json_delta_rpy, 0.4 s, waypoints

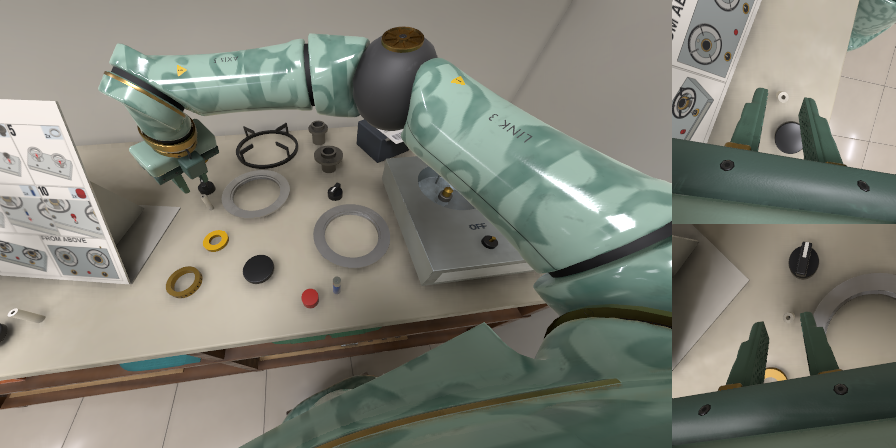R 604 110 94, 35 20 -92, 49 -87 0, 31. L 467 408 98, -12 -40 -91, -96 26 1, 31. Base. Camera 177 -28 406, 55 -23 -80, -38 -93 0

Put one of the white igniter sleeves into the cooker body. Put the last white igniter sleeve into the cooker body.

{"right": {"position": {"x": 10.8, "y": 3.6, "z": -55.4}, "rotation": {"roll": -0.1, "pitch": 0.2, "yaw": 0.0}}, "left": {"position": {"x": -3.5, "y": -6.9, "z": -54.5}}}
